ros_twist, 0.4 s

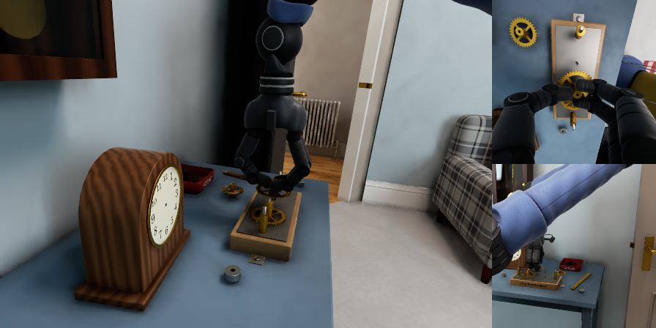R 604 -102 81, -4 -2 -100, -98 -18 4, 0, tips 0 -12 158, 15 11 160, -15 8 160. Base. Camera 443 401 299, 38 -87 -32, -91 -42 7

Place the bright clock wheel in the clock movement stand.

twist: {linear: {x: -0.001, y: -0.001, z: -0.023}, angular: {x: 0.00, y: 0.00, z: 0.00}}
gripper: {position: 0.000}
thumb: {thumb_x: 0.000, thumb_y: 0.000, thumb_z: 0.000}
index: {index_x: 0.000, index_y: 0.000, index_z: 0.000}
middle: {middle_x: 0.000, middle_y: 0.000, middle_z: 0.000}
cmd_vel: {linear: {x: 0.000, y: 0.000}, angular: {z: 0.000}}
